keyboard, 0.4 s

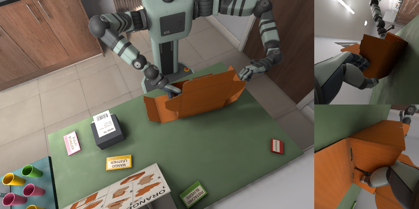R 27 788 457, 9 62 -78, 99 5 15, 0, tips 9 32 104, 18 41 105, 2 42 104, -10 41 103. L 336 747 545, -52 63 -57, 69 71 16, 39, tips 13 -14 104, 18 -65 105, 3 -65 106, -10 -65 102. Base. Camera 821, -7 86 51, 100 9 0

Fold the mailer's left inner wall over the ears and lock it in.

L> a48 r16 s12
